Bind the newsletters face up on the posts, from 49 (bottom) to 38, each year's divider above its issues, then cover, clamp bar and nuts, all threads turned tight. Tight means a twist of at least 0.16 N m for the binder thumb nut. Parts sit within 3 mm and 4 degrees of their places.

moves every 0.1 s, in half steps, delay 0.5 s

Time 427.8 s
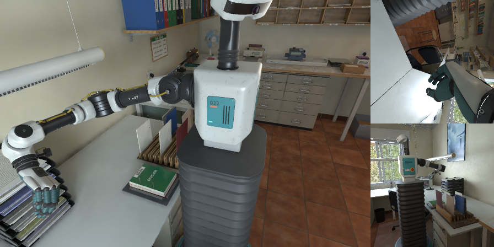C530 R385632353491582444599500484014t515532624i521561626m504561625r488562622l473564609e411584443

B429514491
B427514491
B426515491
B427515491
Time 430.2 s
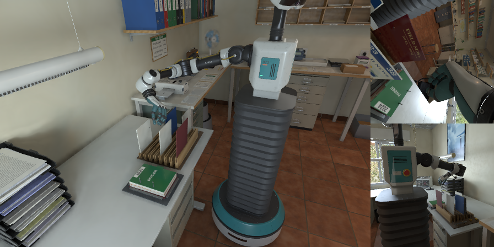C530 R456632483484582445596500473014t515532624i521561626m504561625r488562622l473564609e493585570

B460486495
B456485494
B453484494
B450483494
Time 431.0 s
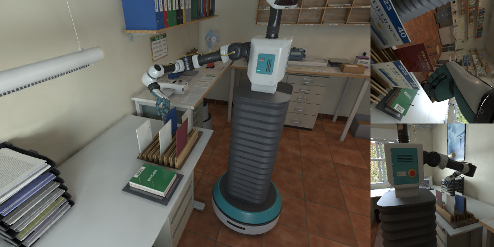C530 R459632511483582445596500471014t515532624i521561626m504561625r488562622l473564609e497585595

B452484493
B456485494
B460487495
B466489496
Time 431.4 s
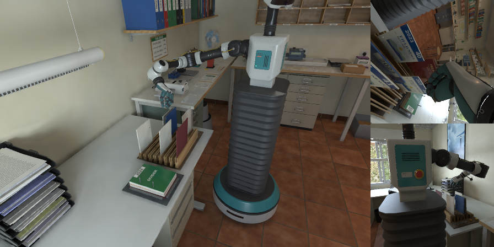C530 R462632537482582446595500469014t515532624i521561626m504561625r488562622l473564609e502585620

B472491496
R501498495 B478492497
B485495498
B492497499
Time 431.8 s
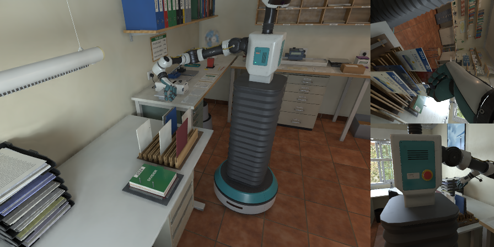C530 R466632560481582446594500467014t515532624i521561626m504561625r488562622l473564609e507585643

hold
hold
hold
hold
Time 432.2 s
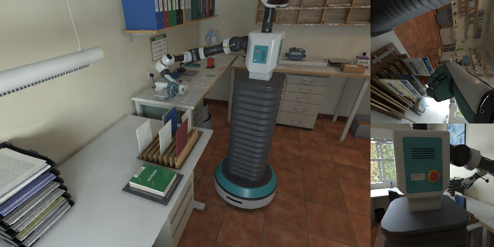C530 R468632573480582446594500466014t515532624i521561626m504561625r488562622l473564609e511585657

hold
hold
R498506501
R493516500499498498500
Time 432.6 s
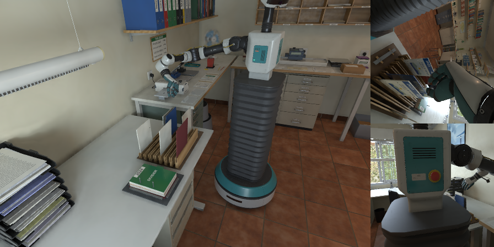C530 R468632574480582446594500466014t515532624i521561626m504561625r488562622l473564609e511585659

R486534499497496495500
R484548500496496493500
R489558497498494492500
R494558494499494494500
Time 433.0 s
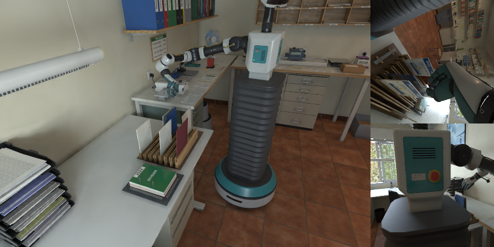C530 R468632575480582446594500466014t515532624i521561626m504561625r488562622l473564609e511585659

R500546493500494496500
R504534495
R510518497
R514510496
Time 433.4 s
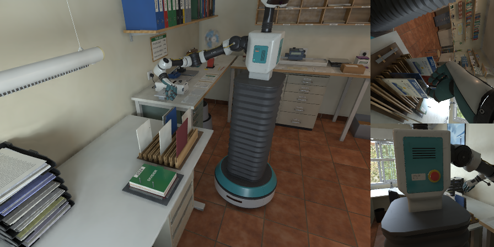C530 R465640575485581444595496468014t515532624i521561626m504561625r488562622l473564609e512593654

R519502496
R520498495
R518496494
R513496495
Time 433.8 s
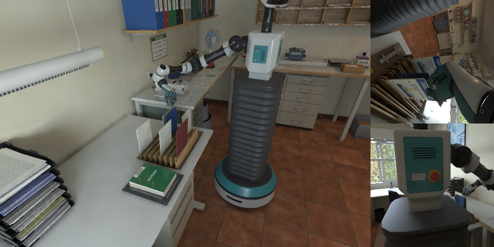C530 R464649573489581443596493472014t515532624i521561626m504561625r488562622l473564609e513601645

R506500499
R498504501
R495512503
R495518503499500498500
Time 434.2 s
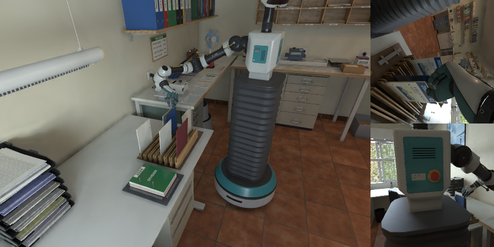C530 R467650573488582443596494471014t515532624i521561626m504561625r488562622l473564609e514602647

R497526502
R497528502
R498524501
R499518503
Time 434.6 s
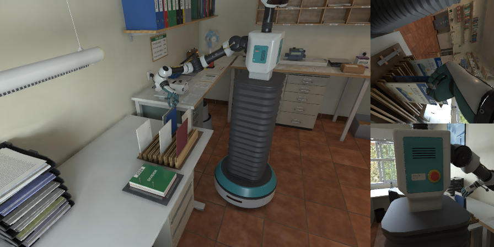C530 R468651572488582443596493471014t515532624i521561626m504561625r488562622l473564609e514602647

R501510502
R503506501
hold
R503498501
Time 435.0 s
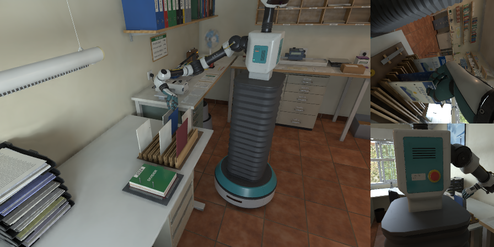C530 R466656573489581443595492471014t515532624i521561626m504561625r488562622l473564609e515605643

hold
hold
hold
hold
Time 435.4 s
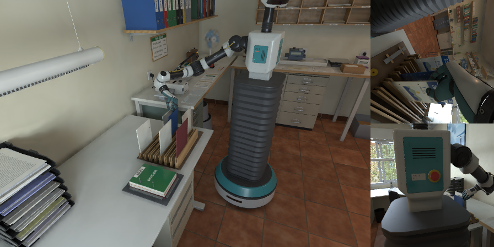C530 R466659573489581443596492471014t515532624i521561626m504561625r488562622l473564609e515606641

R504494502
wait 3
Rt500505500i500494500m500496500r500495500l500496500
hold
Ri500494500m500495500r500495500l500496500
Rt500504500i500494500m500495500r500495500l500496500
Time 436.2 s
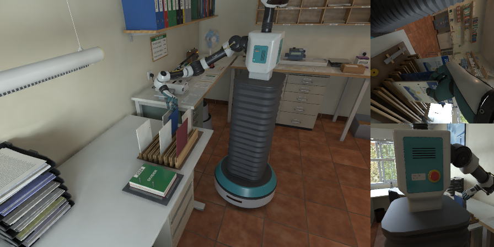C530 R466659573489581443595493471014t515532624i521561626m504561625r488562622l473564609e515606642

Rt500504500i500494500m500495500r500495500l500496500
Rt500502500i500496499m500495500r500495500l500495500
Rt501507498i500494498m500499500r500494500l500493500
Rt503521491i499488495m501497498r500497499
Rt505534483i499482492m501494496r501495498
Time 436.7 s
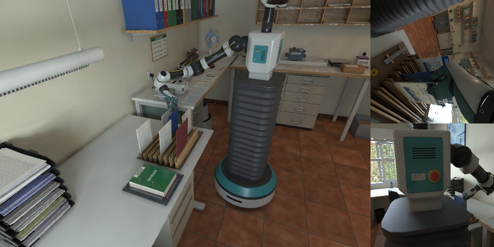C530 R466659573489581443595493471004t515537624i521555626m504557625r488556622l472559609e515606642

Rt505536480i498480490m501492495r501494497
Rt505534482i499479490l500498500
R504490500
R504482500501500502500i498479490r502493497
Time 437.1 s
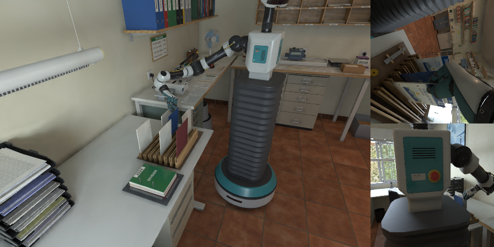C530 R466659573489581443596493471001t515537625i521552626m504553625r487552623l472552609e515606642

R503466501502498503500t504534482
R503448501501498506500
R503424501501496509500
R504406500502494511500
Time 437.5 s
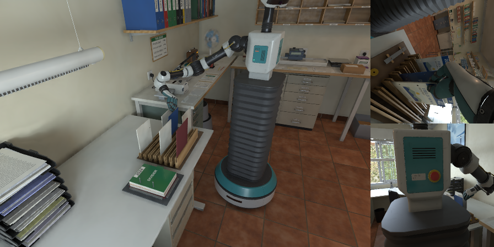C530 R466659573489581443596493471000t515540624i522552626m505553625r487552622l472549609e515606642

R505392497502492511500
R508382498502492511500
R508372498
R510368497500498504500t503533482i498477489
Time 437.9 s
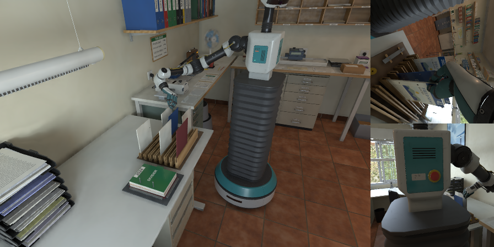C530 R466652573488582444596496473000t516540624i521553626m505553625r488552622l472548609e515604644

R510366497
R511370496
R517382493501500497500
R525392487503502494500
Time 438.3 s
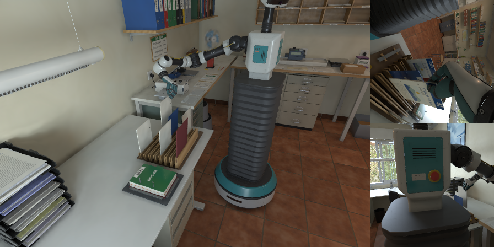C530 R466631573484582445597503477000t516540624i521553626m505552624r488550622l472548609e511594651

R542410477504506486500
R561426466506510478500
R585440459509514472500
R601450454512516465500
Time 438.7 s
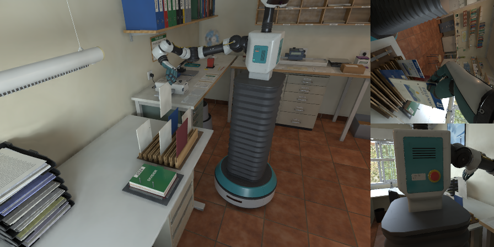C530 R468606572483582445597505478000t516540624i521553626m505552624r488550622l472548609e508582653

R606468459517518462500t502532483m500493497
R606488463519520461500
R603516467522526462500
R601536471524528462500
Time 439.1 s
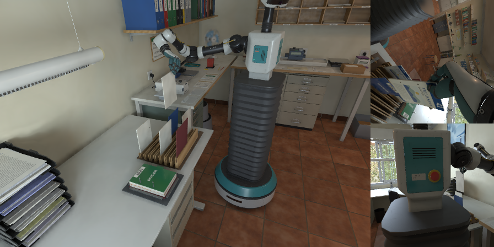C530 R477590568490585449596495473000t516540624i521553626m505552624r488550622l472548609e506580649

R592546476524528465500
R580546483519524470500
R563538488515518477500
R543526493510512485500
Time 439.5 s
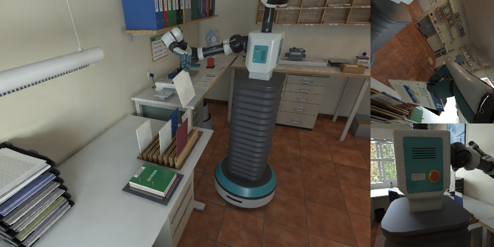C530 R498585560506591459588476459000t516540624i521553626m505552625r488550622l472548609e506583646

R520510495
R508502498
hold
hold
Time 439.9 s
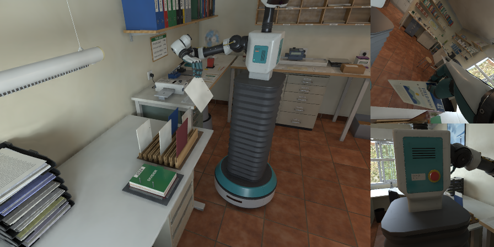C530 R515595556521594471573466440000t516540624i521554626m505552625r488550622l472548609e508584652

hold
Rt501532483r500495497
hold
R501498495
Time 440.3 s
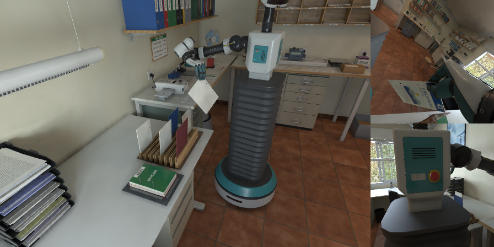C530 R519597556524593473569464437000t516540624i521554626m505552625r488550622l472548609e509584654

hold
hold
hold
hold
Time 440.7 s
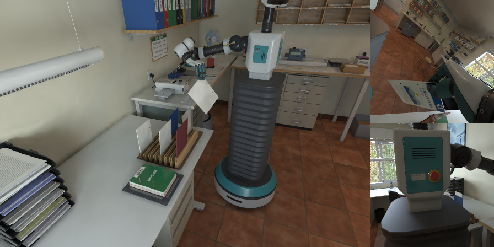C530 R519597556524593473569464437000t516540624i521554626m505552625r488550621l472548609e509583655

Rt500532483i498476488l499506500
hold
Rl500505500
Rt501532483l503501499
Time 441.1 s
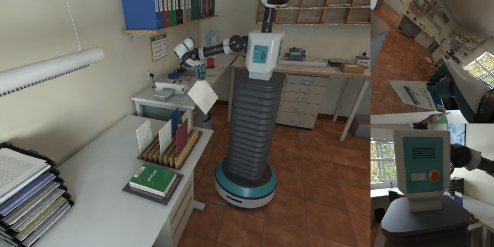C530 R519597555524593473569464437000t516540624i521554626m505552625r487550621l472548609e509585654

Rl503499498
hold
hold
hold
hold
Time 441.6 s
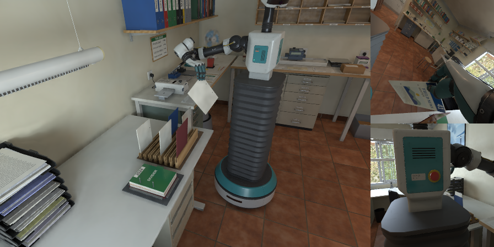C530 R519597555524593473569464437000t516540624i521553626m505552625r487550621l471554609e509585654

B501500500
B505501501
B510503501
B516504502
B521505503
B526506504
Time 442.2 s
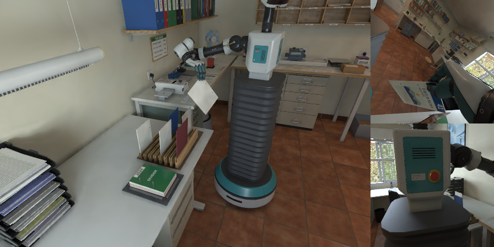C530 R519597555524593473569464437000t516540624i521553626m505552625r487550621l474553607e509585654

B531508504
B536509505
B538510505
B543511506
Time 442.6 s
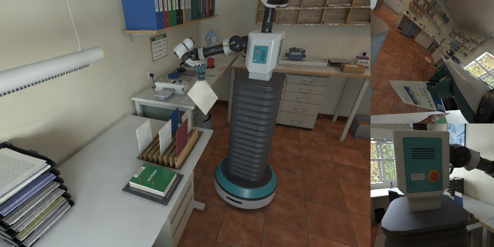C530 R518597552524593473569464437000t516540624i521553626m505552625r487550621l474553607e508585650

B546511507
B549512507
B551513507
B552513507
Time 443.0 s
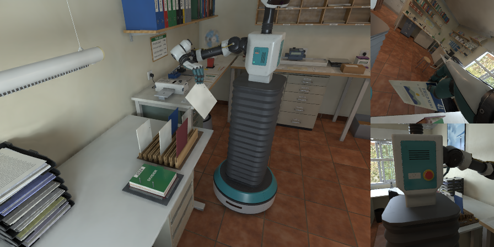C530 R515597538524593473570464438000t516540624i521553626m505552625r487550621l474553607e504585636

B554513507
B554514507
B553514508
B552513508
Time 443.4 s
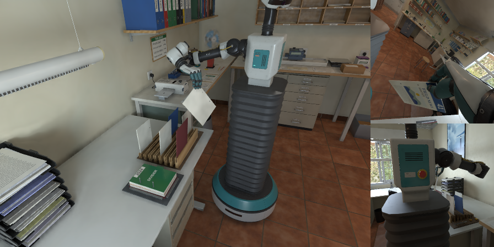C530 R511597518525593474571464439000t516540624i521553626m505552625r487550621l474553607e497585615

B552513507
B551513507
B548512507
B544511506
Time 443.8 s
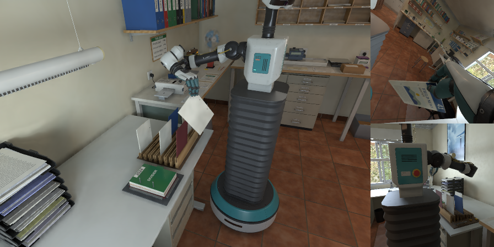C530 R506597493525593474572464441000t516540624i521553626m505552625r487550621l474553607e490585591

B541510505
B538509505
B533508505
B530508504
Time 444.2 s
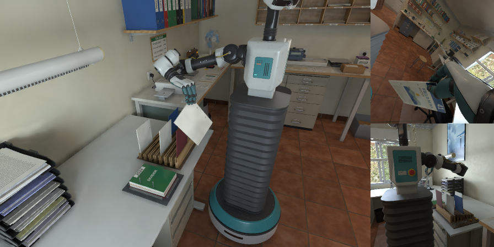C530 R502597469526593475573464442000t516540624i521553626m505552625r487550621l474553607e484585566

B524506503
B520505503
B514503502
B509502501
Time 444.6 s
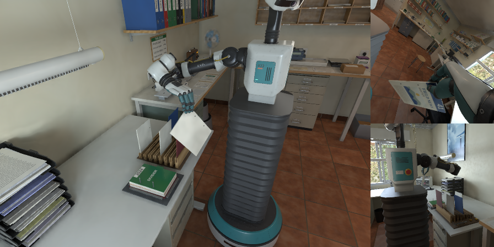C530 R499598449526593476574464444000t516540624i521553626m505552625r487550621l474553607e480584547

hold
B503500501
B507498501
B513496501
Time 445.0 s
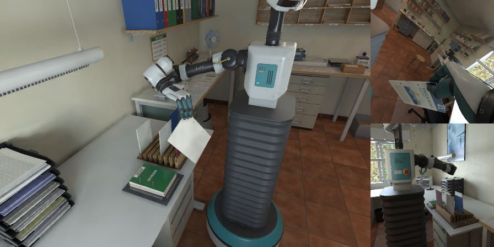C530 R497598437526593476575464444000t516540624i521553626m505552625r487550621l474553607e477584535

B518495502
B523494503
R500498493 B529492504
B533491505
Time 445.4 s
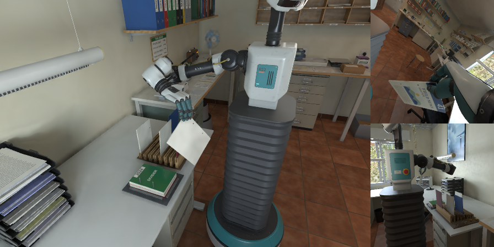C530 R497597435526593476575464445000t516540624i521553626m505552625r487550621l474553607e476584532

B537490505
B540489505
B544488506
B546488506
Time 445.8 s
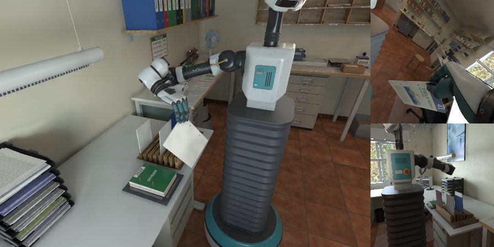C530 R493597429526593476575464445000t516540624i521553626m505552625r487550621l474553607e472585525

B549487507
B551487507
B553486507
B554486507
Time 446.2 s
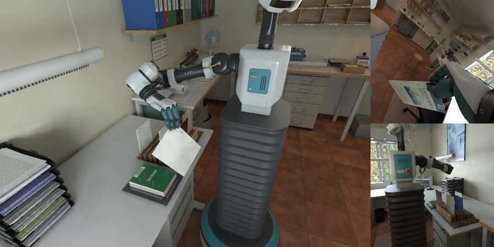C530 R483597415527593476576464446000t516540624i521553626m505552625r487550621l474553607e461585511

B554486507
B553486507
B553486507
B552486507
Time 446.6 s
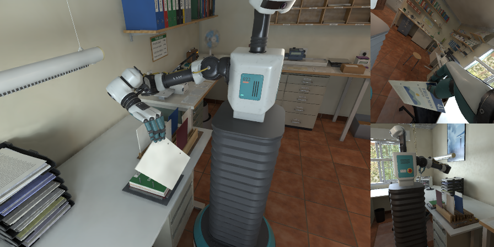C530 R472597397527593477577464448000t516540624i521553626m505552625r487550621l474553607e447585493

B549487506
B547488506
B545488506
B540489506
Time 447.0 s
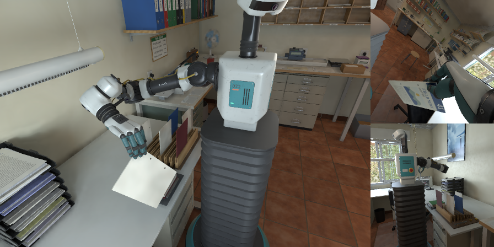C530 R459598376528593477578464449000t516540624i521553626m505552625r487550621l474553607e433585472

B536490505
B533492504
B529492504
B524493503
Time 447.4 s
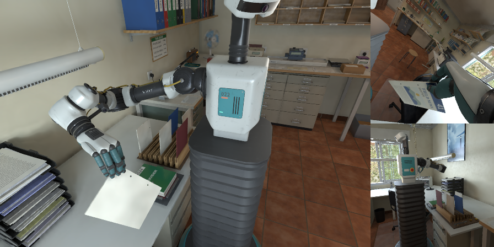C530 R447597357528593478579464451000t516540624i521553626m505552625r487550621l474553607e419585452

B519495503
B514497502
B508498501
hold
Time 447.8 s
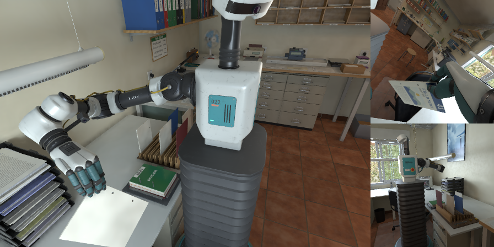C530 R439597342529593478580464452000t516540624i521553626m505552625r487550621l474553607e409584437

hold
hold
hold
hold
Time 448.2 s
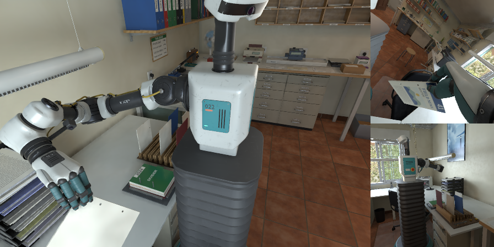C530 R434598333529593479580464452000t516540624i521553626m505552625r487550621l474553607e404584428

R501500497
R500506504507502500500
R498518513514504501500
R492536526526506501500
